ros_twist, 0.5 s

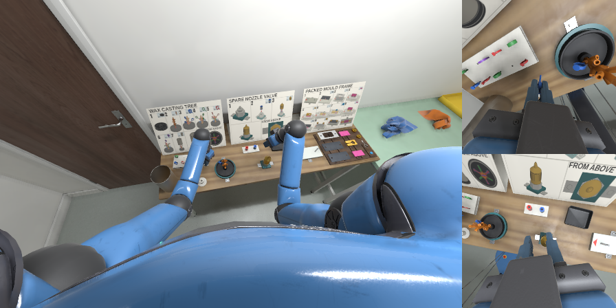R 511 -282 218, 39 15 -91, 35 -94 0, 30. L 522 63 92, -7 9 -99, -66 -75 -2, 8. Base. Camera 98 -12 875, 50 -9 -86, -17 -99 0

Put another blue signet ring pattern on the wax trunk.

right_twist: {linear: {x: 0.000, y: 0.000, z: 0.000}, angular: {x: 0.00, y: 0.00, z: 0.00}}
right_gripper: {position: 0.030}
left_twist: {linear: {x: -0.122, y: -0.187, z: 0.006}, angular: {x: -0.20, y: -0.54, z: 1.27}}
left_gripper: {position: 0.000}
cmd_vel: {linear: {x: 0.000, y: 0.000}, angular: {z: 0.000}}
